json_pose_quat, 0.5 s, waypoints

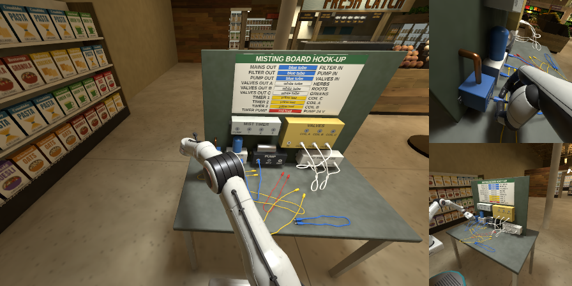R 794 189 857, 41 0 -91, -2 -100 0, 0, tips 23 52 154, 26 79 157, 10 64 88, -15 61 79, -32 59 72. Base. Camera 29 162 1584, 81 3 -59, 4 -100 0
{"arm": {"position": [0.794, 0.189, 0.857], "rotation": [0.001, 0.977, -0.008, 0.212], "gripper": 0.000, "thumb": [0.023, 0.052, 0.154], "index": [0.026, 0.079, 0.157], "middle": [0.010, 0.064, 0.088], "ring": [-0.015, 0.061, 0.079], "little": [-0.032, 0.059, 0.072]}, "base": [0.000, 0.000, 0.000]}

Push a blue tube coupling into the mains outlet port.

{"arm": {"position": [0.789, 0.189, 0.857], "rotation": [0.000, 0.977, -0.008, 0.212], "thumb": [0.027, 0.071, 0.144], "index": [0.029, 0.061, 0.146], "middle": [0.009, 0.064, 0.088], "little": [-0.031, 0.059, 0.072]}, "base": [0.000, 0.001, 0.000]}
